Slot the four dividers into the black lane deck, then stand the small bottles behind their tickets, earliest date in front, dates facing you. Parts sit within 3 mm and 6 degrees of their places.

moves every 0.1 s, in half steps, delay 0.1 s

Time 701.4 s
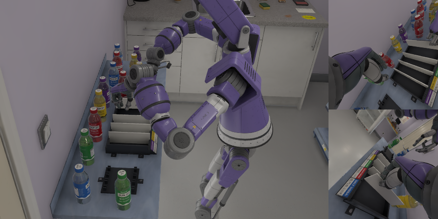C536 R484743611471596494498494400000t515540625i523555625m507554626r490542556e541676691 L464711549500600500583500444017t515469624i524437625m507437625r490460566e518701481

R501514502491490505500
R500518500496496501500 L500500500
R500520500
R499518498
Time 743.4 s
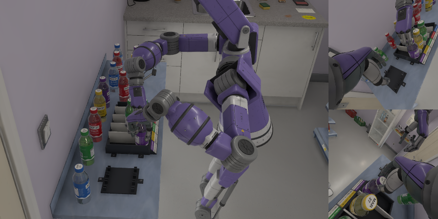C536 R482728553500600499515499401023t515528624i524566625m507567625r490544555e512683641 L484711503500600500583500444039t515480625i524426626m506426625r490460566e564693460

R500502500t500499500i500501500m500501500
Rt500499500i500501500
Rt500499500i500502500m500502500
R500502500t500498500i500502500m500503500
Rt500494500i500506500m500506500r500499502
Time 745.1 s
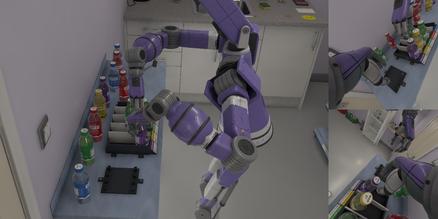C536 R479717557500600499502499400039t515520625i523574625m507574625r490540566e513677644 L484711503500600500583500444039t515480625i524426626m506426625r490460566e564693460

R442486594500538500500e519488565
R436500602499538498500e521494563
R435500604500540500500
R437500604500540500500
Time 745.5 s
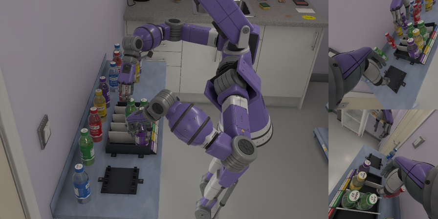C536 R467715578500600498473498404039t515520625i523574625m507574625r490540566e516673658 L484711503500600500583500444039t515480625i524426626m506426625r490460566e564693460

R435500606500540500500
R435504604500538500500
R435506604502538501500
R433508607502540501500e514494521
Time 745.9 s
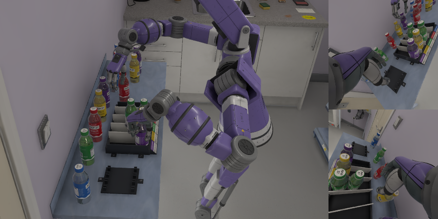C536 R454715598500600498449498414039t515520625i523574625m507574625r490540566e521673668 L484711503500600500583500444039t515480625i524426626m506426625r490460566e564693460

R435506606500540500500e510492514
R437508604500540500500
R441514597501538502500
R449518580502534501500
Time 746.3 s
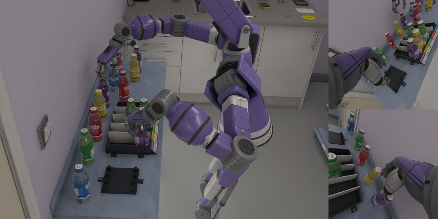C536 R440717621500600498425499434039t515520625i523574625m507574625r490540566e523673671 L484711503500600500583500444039t515480625i524426626m506426625r490460566e564693460

R459522563502530501500
R475522538501520502500
R490518517500510500500
R495510505
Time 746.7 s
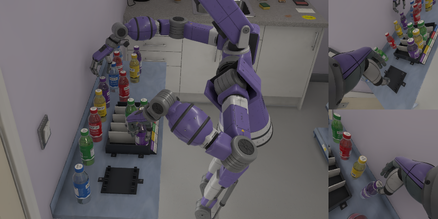C536 R430721635499600499413498452039t515520625i523574625m507574625r490540566e522675670 L484711503500600500583500444039t515480625i524426626m506426625r490460566e564693460

R498504501
hold
hold
R502500499500502500500
hold
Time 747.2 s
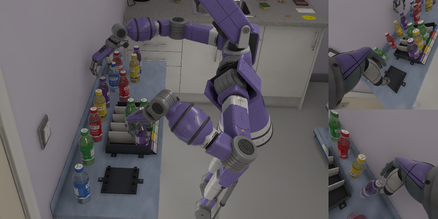C536 R430722636499600499412499452039t515520625i523574625m507574625r490540566e522675669 L484711503500600500583500444039t515480625i524426626m506426625r490460566e564693460

hold
hold
R499508498
R499518498
R500524500
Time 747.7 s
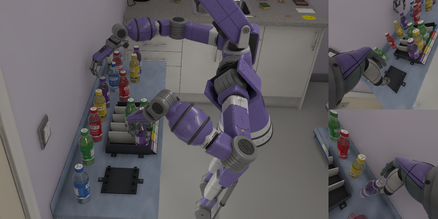C536 R430723636499600499412499453039t515520625i523574625m507574625r490540566e522676669 L484711503500600500583500444039t515480625i524426626m506426625r490460566e564693460

R500526500t500503500i500498500m500497500
R500522500t500505500i500495500m500495500
R500514500t500505500
R500508500t500505500i500495500m500495500
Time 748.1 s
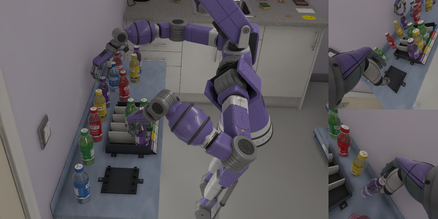C536 R430728636499600499412499453035t515522625i523572625m507572625r490540566e522678669 L484711503500600500583500444039t515480625i524426626m506426625r490460566e564693460

R500506500t500504500i500495500m500495500
Rt500504500i500495500m500495500
Rt500503499i500499500m499498499
Rt501512497i500496499m499495498r500500498
Rt502520494i499493498m499492497r500500497
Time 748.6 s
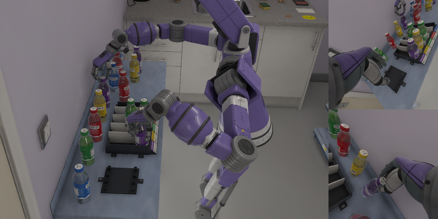C536 R430729635499600499412499453027t515526625i524567626m506568626r490540566e522679669 L484711503500600500583500444039t515480625i524426626m506426625r490460566e564693460

Rt502522493i499490497m500490496
Ri499490497m500489496r500500497
Rr500500497
R500498500i498490497
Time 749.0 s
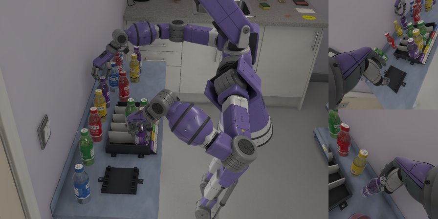C536 R430729636499600499412499453024t515528624i524567625m506567625r490540562e522679669 L484711503500600500583500444039t515480625i524426626m506426625r490460566e564693460

R500492500r500500497
R500476500e501482502
R500456500e501472502
R500432500r500501498e500464500
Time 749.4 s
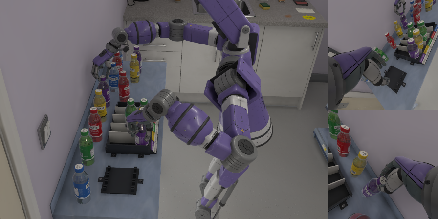C536 R430728636499600499412499453024t515528624i523567625m506567625r490541559e522678670 L484711503500600500583500444039t515480625i524426626m506426625r490460566e564693460

R500410500e499456496
R500392500e498448492
R501380498r500501499e498442484
R504386491500502500500e499442480
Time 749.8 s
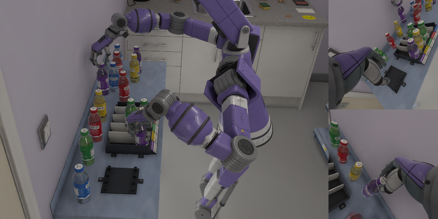C536 R430706636499600499412499453024t515528624i523567625m506567625r490541557e522668669 L484711503500600500583500444039t515480625i524426626m506426625r490460566e564693460

R507388480
R516414460r500501499
R527438439
R536460418500502500500
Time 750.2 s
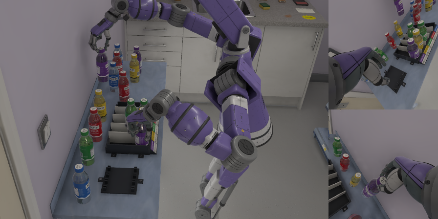C536 R433686629499600499411499454024t515528624i523567625m506567625r490543556e522657665 L484711503500600500583500444039t515480625i524426626m506426625r490460566e564693460

R543478404
R548490392e503474489
R552496385500500500500e501470479
R552498383e496474468
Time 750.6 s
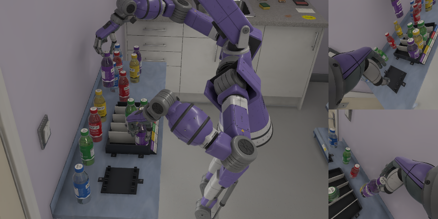C536 R441681611499600499411498455024t515528624i523567625m506567625r490543556e523651663 L484711503500600500583500444039t515480625i524426626m506426625r490460566e564693460

R552498383500502500500e491476459
R552498385e489476451
R551498387e489476445
R551500387498500499500e491476436
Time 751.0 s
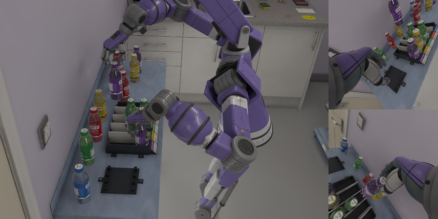C536 R454681582498600500410498456024t515528624i523567625m506567625r490543556e521646655 L484711503500600500583500444039t515480625i524426626m506426625r490460566e564693460

R549508390
R543518404
R535540422500502500500
R523564446
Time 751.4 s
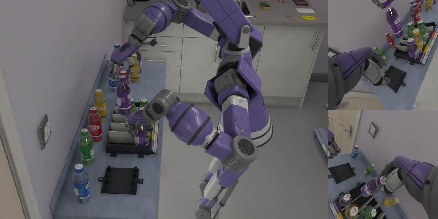C536 R464684562499600499410499456024t516528624i523567625m506567625r490543556e519642641 L484711503500600500583500444039t515480625i524426626m506426625r490460566e564693460

R514588467e479548483
R509606485e471580499
R503614495e470598506
R500610500500502500500e477600506
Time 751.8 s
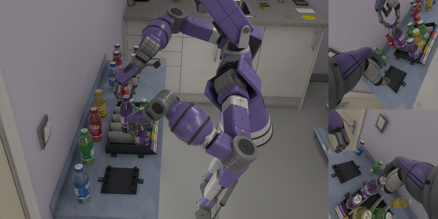C536 R467706553499600499410499457024t516528624i523567625m506567625r490543556e515652636 L484711503500600500583500444039t515480625i524426626m506426625r490460566e564693460

R501594502e486594504
R502572499e494568502
R502548499
R502530499
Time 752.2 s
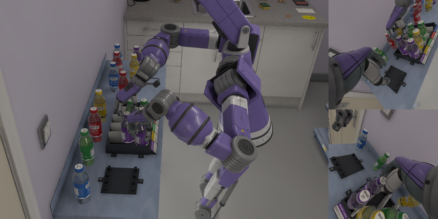C536 R467725553499600499409499458024t516528624i523567625m506567625r490543556e512672637 L484711503500600500583500444039t515480625i524426626m506426625r490460566e564693460

R500518500e500524500
R500508500t500520494e501524502
R501504502t500516496i499492498m500492497e501520502
R501504502t500505499i500497499m500497499
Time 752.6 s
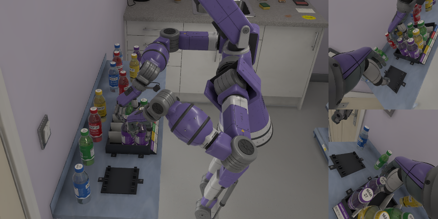C536 R468728553499600499409499458024t515528624i523567625m506567625r490543556e512677637 L484711503500600500583500444039t515480625i524426626m506426625r490460566e564693460

Rt500499500i500501500m500501500
Rt500499500i500502500
Rt500498500i500502500m500502500
Rt500498500i500502500m500502500
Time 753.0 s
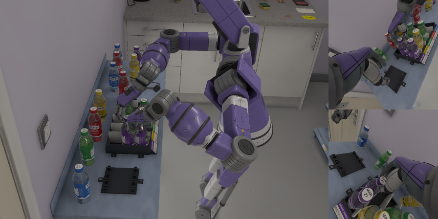C536 R468728553499600499409498458027t515526624i524568625m506568625r490543556e512678637 L484711503500600500583500444039t515480625i524426626m506426625r490460566e564693460

Rt500494500i500505500m500506500r500499502
Ri500506500m500504500r500499505
Ri500504500m500503500r500497506
Ri500501500r500498507
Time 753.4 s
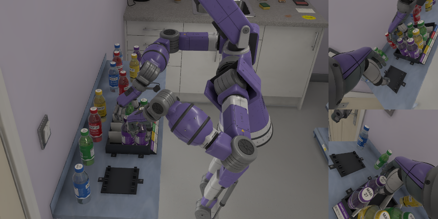C536 R468729553499600499409499458038t515521624i524574625m506573625r490542559e512678637 L484711503500600500583500444039t515480625i524426626m506426625r490460566e564693460

Rr500499505
Ri500499500r500500504
R500492500
R499484502500502500500
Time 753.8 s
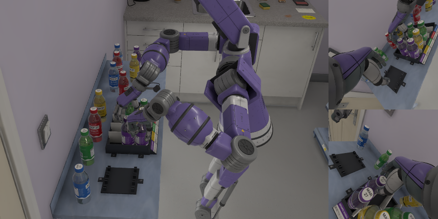C536 R468729553499600499409499458039t515520624i524574625m506574625r490540565e512678637 L484711503500600500583500444039t515480625i524426626m506426625r490460566e564693460

R492472510500508500500
R483464523500514500500
R468466544500524500500
R452474567500532500500
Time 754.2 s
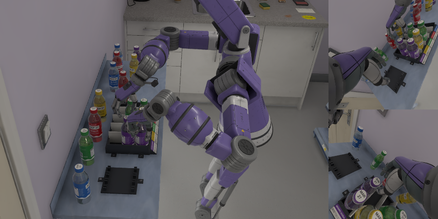C536 R466723556499600499407498463039t515520624i524574625m506574625r490540566e512676638 L484711503500600500583500444039t515480625i524426626m506426625r490460566e564693460

R438486585500538500500
R431496597500542500500e506492530
R428500602500542500500e505492526
R429500600502540499500
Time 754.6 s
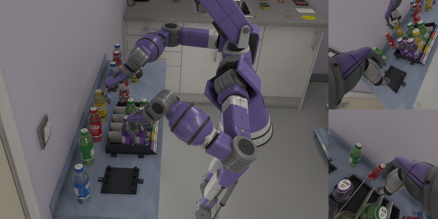C536 R451720576499600499400499494039t515520624i524574625m506574625r490540566e513673644 L484711503500600500583500444039t515480625i524426626m506426625r490460566e564693460

R427502600502542499500
R429502598501540502500
R440506584501536502500
R454510566501530502500
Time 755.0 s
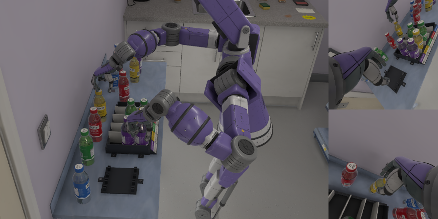C536 R435720597499600500403499524039t515520624i524574625m506574625r490540566e513674646 L484711503500600500583500444039t515480625i524426626m506426625r490460566e564693460

R470510543502522501500
R483510521502512501500
R494506508
R499504502500502500500
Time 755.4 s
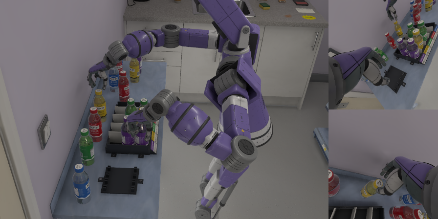C536 R429722605499600501407499537039t515520624i524574625m506574625r490540566e512675644 L484711503500600500583500444039t515480625i524426626m506426625r490460566e564693460

R500500500
hold
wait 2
R499508498
R499518498
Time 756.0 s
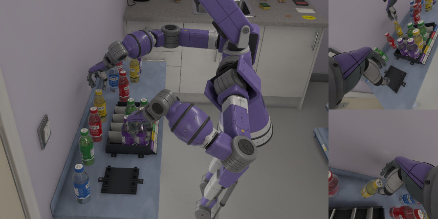C536 R430722605499600501407499538039t515520624i524574625m506574625r490540566e512675644 L484711503500600500583500444039t515480625i524426626m506426625r490460566e564693460

R500526500e501506502
R500524500t500503500i500497500m500497500
R500520500t500505500i500495500m500495500
R500514500m500495500
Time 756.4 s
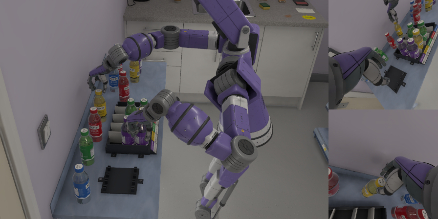C536 R429727605499600501407499538038t515520624i524573625m506573625r490540566e512677644 L484711503500600500583500444039t515480625i524426626m506426625r490460566e564693460

R500508500t500504500i500495500m500495500
R500504500t500504500i500495500m500495500
Rt500504500i500495500m500499500
R502502499t500501500i500499500m500499500
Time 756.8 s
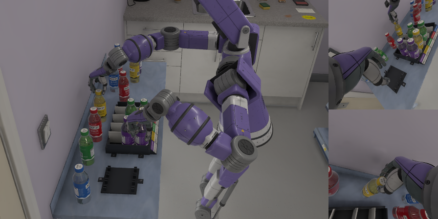C536 R429729605499600501407499538027t515525624i524567625m506568626r490540566e512678643 L484711503500600500583500444039t515480625i524426626m506426625r490460566e564693460

Rt500509498i499497499m500496498r500500499
R500502500t501516496i499493498m499491497r500500497
R500498500t502521494i498490497m499489496
R500492500500498500500r500500497
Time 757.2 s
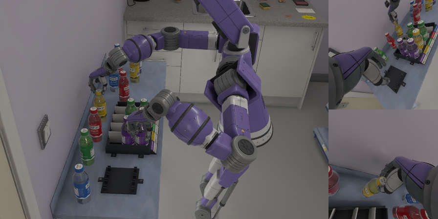C536 R430729605499600501407499538025t515526624i524567625m506567625r490540565e512678644 L484711503500600500583500444039t515480625i524426626m506426625r490460566e564693460

R499476498500496500500t502521494i498488497m500488496r500500497
R501458498500492500500m500489496
R505434495501482502500t501521493r500500497
R508414490500472500500i499489497r500501497
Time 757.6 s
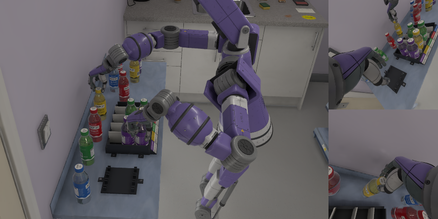C536 R430725605499600501406499534024t515527624i523566625m506566625r490540561e512676644 L484711503500600500583500444039t515480625i524426626m506426625r490460566e564693460

R513404480500462500500e508452521
R522406467500454500500e510454520
R534422449498448501500r500501498e508468514
R544442432498446499500e506480509
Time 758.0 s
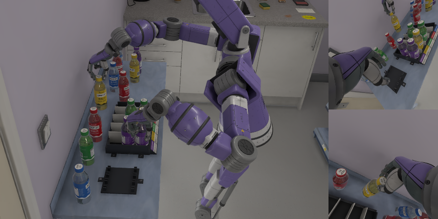C536 R432708602498600501401498512023t515527624i524566626m506566625r490541558e514667649 L484711503500600500583500444039t515480625i524426626m506426625r490460566e564693460

R553466418499444498500e500492500
R559490410500444500500r500501499e497506495
R557512412500444500500e496518493
R549530427499446498500e495528491
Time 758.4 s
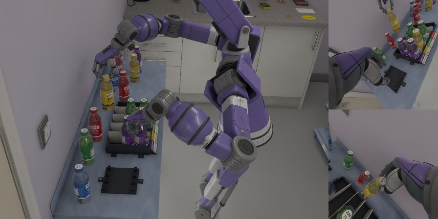C536 R444698583498600500406499465023t515527624i524566626m506566625r490542556e514665650 L484711503500600500583500444039t515480625i524426626m506426625r490460566e564693460

R535560445499444498500e495546495
R522578465498446501500e498558499
R512592484498454499500e500564500
R505590495499460498500
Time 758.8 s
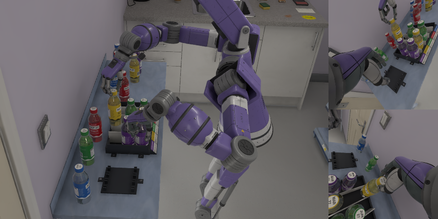C536 R452709571499600499428499430023t515527624i524566626m506566625r490543556e513674648 L484711503500600500583500444039t515480625i524426626m506426625r490460566e564693460

R502572499500472500500
R500550500500482500500
R500530500500490500500
R502516499
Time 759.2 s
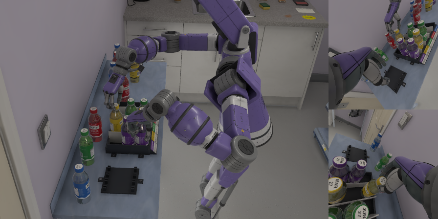C536 R453726570499600499446499416023t515527624i524566626m506566625r490543556e514685647 L484711503500600500583500444039t515480625i524426626m506426625r490460566e564693460

R500506500
R501506502t502516495i499492497m500492497
R500504500t500505499i500497499m500497499
R500504500500500500500t500499500i500501500m500501500
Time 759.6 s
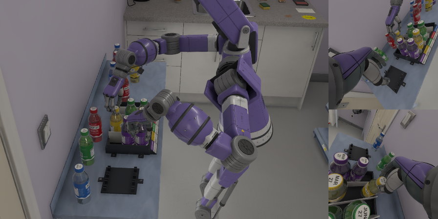C536 R453728570499600499447499415023t515527624i524566625m506566625r490543556e514686647 L484711503500600500583500444039t515480625i524426626m506426625r490460566e564693460

Rt500499500i500502500m500502500
R499504502t500499500i500502500m500502500
Rt500498500i500503500m500503500
Rt500495500i500506500m500505500r500499502
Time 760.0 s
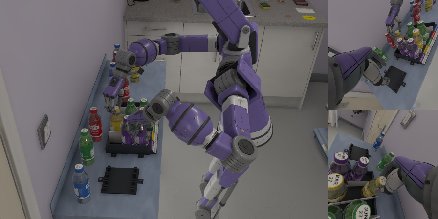C536 R453728570499600499447499415027t515525624i524567625m506568625r490543556e514687647 L484711503500600500583500444039t515480625i524426626m506426625r490460566e564693460

Rt500494500i499506500m500506500r500499505
Rt500496500m500504500r500499505
Rt500499500r500499505
Rr500499505
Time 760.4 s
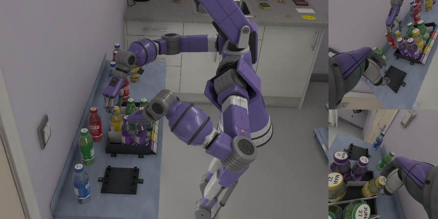C536 R453729570499600499447499415039t515519624i524574625m506574625r490542560e514687647 L484711503500600500583500444039t515480625i524426626m506426625r490460566e564693460

Rr500499505
R500492500
R500484500500502500500
R501466504500508500500
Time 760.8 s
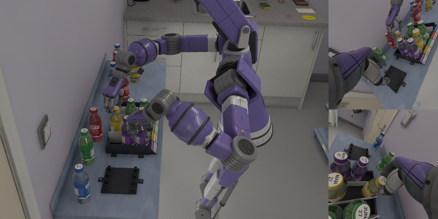C536 R453728570499600499447499415039t515520624i523574625m506574625r490541566e514686647 L484711503500600500583500444039t515480625i524426626m506426625r490460566e564693460

R499450513500516500500
R496446532500528500500
R492454556500538500500e512462544
R487470584500546500500e520468561
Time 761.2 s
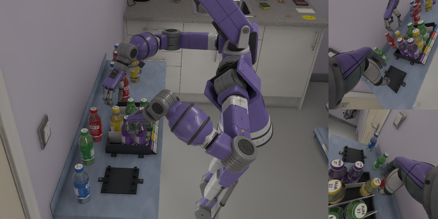C536 R453719574499600499437499423039t515520624i523574625m506574625r490541566e514681650 L484711503500600500583500444039t515480625i524426626m506426625r490460566e564693460

R487486607500550500500
R486498618500550500500
R484498618500548500500
R484498620499550498500
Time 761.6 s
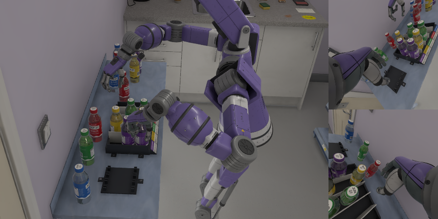C536 R450715595498600499413498450039t515520624i523574625m506574625r490541566e520677665 L484711503500600500583500444039t515480625i524426626m506426625r490460566e564693460

R485500616501548498500e529490548
R484500618502548499500e528490542
R484500618502550499500e528494536
R485500622500550500500e527494530
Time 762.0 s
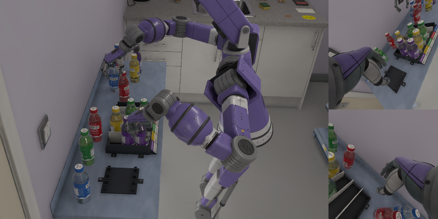C536 R446715618499600499402499481039t515520624i523574625m506574625r490541566e526676676 L484711503500600500583500444039t515480625i524426626m506426625r490460566e564693460

R484500620500550500500e521496525
R484502620502550499500e515498519
R484502618502550499500e510498514
R485502616502550501500e508496508
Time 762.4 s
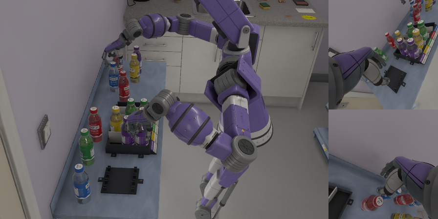C536 R442715648499600500403499523039t515520624i523574625m506574625r490541566e531675682 L484711503500600500583500444039t515480625i524426626m506426625r490460566e564693460

R487512605502548499500
R487520584502544499500
R493532558502536499500
R496530530501524502500
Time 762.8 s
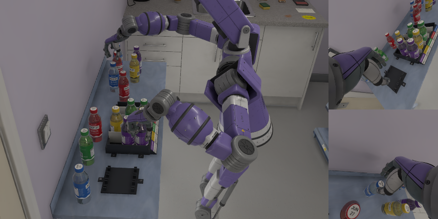C536 R439716669499600500416499554039t515520624i523574625m506574625r490541566e531675682 L484711503500600500583500444039t515480625i524426626m506426625r490460566e564693460

R499524511501514502500
R501514502502506499500
hold
hold
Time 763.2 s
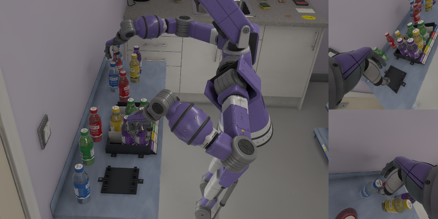C536 R439722675499600501426499567039t515520624i523574625m506574625r490541566e530678681 L484711503500600500583500444039t515480625i524426626m506426625r490460566e564693460

hold
hold
R499508498
R499518498
R500526500
